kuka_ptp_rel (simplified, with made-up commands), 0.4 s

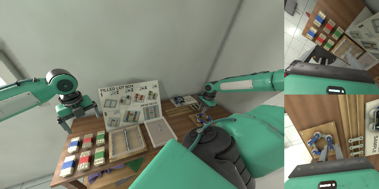R joints 47 125 -85 104 108 -55 -84, 182 -743 73, -1 -1 -100, 85 -52 0, 23. L joints 99 11 -84 98 99 -96 88, 496 -64 235, 0 0 -100, 0 -100 0, 110. Torso joints 540. Base. Camera 116 -63 588, 59 -56 -58, -69 -73 0

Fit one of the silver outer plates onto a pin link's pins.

R: PTP_REL {A1 -5.24, A2 -4.54, A3 5.29, A4 -6.61, A5 3.50, A6 -0.87, A7 33.66}
L: PTP_REL {A1 0.01, A2 0.08, A3 0.02, A4 0.13, A5 0.00, A6 0.01, A7 0.06}
